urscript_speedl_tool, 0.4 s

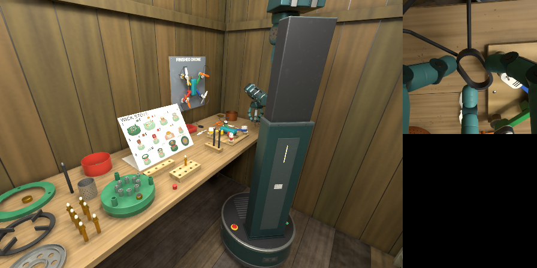R 410 445 1302, 1 100 0, -96 1 -27, 34, tips 0 -24 152, 23 14 152, -21 12 152. Base. Camera 1352, 0 40 92, 100 -1 0

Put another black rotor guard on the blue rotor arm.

speedl(in_tool([-0.016, 0.168, 0.028, -0.01, 0.00, -0.75]), a=5)
rq_move(223)
set_thumb([0.000, 0.000, 0.000])
set_index([0.000, 0.000, 0.000])
set_middle([0.000, -0.002, 0.000])
set_base([0.000, 0.000, 0.000])
